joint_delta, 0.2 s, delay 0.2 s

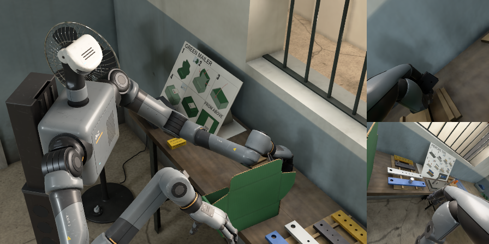R joints 23 51 -8 129 43 -97 40, 541 -264 229, 0 0 -100, 100 0 0, 96, tips 17 -13 122, 29 106 123, 6 107 125, -18 107 121. L joints 42 20 -28 68 -3 -83 71, 722 244 57, 5 6 -100, -74 -67 -8, 0, tips 18 -44 120, 24 -55 123, 6 -58 123, -14 -62 120. Torso joints 679. Base. Camera 692 -1267 1414, -18 77 -61, 98 22 -1

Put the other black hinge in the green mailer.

R500500500500500500500500 L507502508513503483490501t501491497i499507498m500503499r500501500 B500500500
